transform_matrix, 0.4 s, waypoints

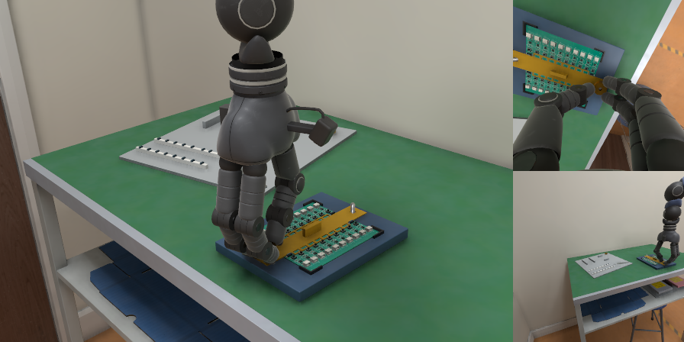R 690 -280 824, -1 0 -100, -90 -44 1, 12, tips 0 -18 176, 15 17 178, -15 16 178. Camera 390 -819 1189, 43 80 -41, 87 -50 -5
matrix: 0.442 -0.897 -0.005 0.690 -0.897 -0.442 -0.004 -0.280 0.001 0.006 -1.000 0.824; gripper: 0.012; thumb: 0.000 -0.018 0.176; index: 0.015 0.017 0.178; middle: -0.015 0.016 0.178

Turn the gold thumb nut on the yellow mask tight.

matrix: -0.309 -0.951 -0.004 0.690 -0.951 0.309 -0.004 -0.282 0.005 0.002 -1.000 0.823; gripper: 0.000; thumb: 0.000 -0.012 0.174; index: 0.015 0.012 0.176; middle: -0.015 0.012 0.176
